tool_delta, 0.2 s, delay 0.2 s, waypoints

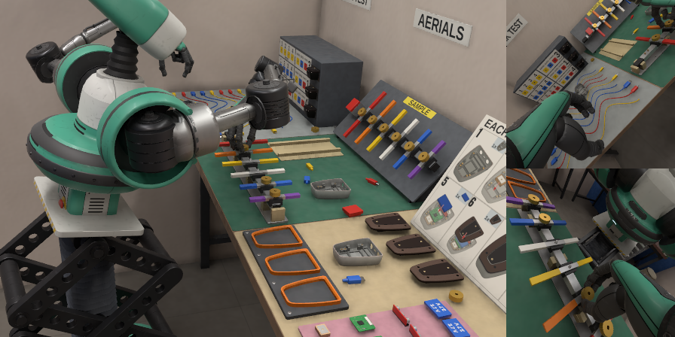R -3 597 1427, 0 100 -1, -69 0 -72, 18, tips 15 31 124, 24 64 125, 6 64 125, -10 40 64, -21 39 57. L -237 498 1784, 0 100 0, -100 0 -5, 50, tips 15 -14 125, 24 -79 125, 7 -80 125, -10 -40 66, -21 -39 59. Base. Camera 670, 1 42 91, 100 -4 0

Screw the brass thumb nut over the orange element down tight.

R503500500500500588485t502518494i499491497m500492497r500500495l501501497 L500500500500500500499t500501500i501500500m500500500r500500500l500500500 B500500500
